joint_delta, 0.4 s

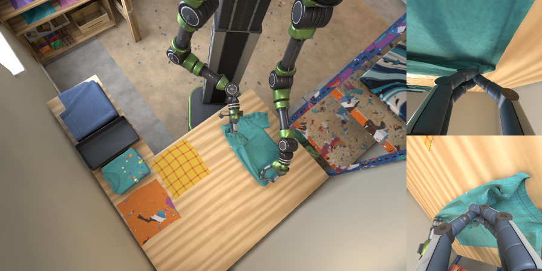R joints -56 -21 110 -67 -50 -100, 391 9 88, 51 12 -85, -85 -6 -52, 0, tips 0 -3 146, 12 0 145, -12 8 148. L joints 6 8 75 21 -28 -149, 647 174 43, 39 -58 -72, 83 55 0, 0, tips 0 7 145, 12 -4 147, -12 -3 146. Torso joints 705. Base. Camera 826 -263 1399, -30 7 -95, 1 100 7

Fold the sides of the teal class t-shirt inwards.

R431525419421457614500t500527482i500485491m500474486 L506498498506499488500t500475485i500521488m500520489 B500500500
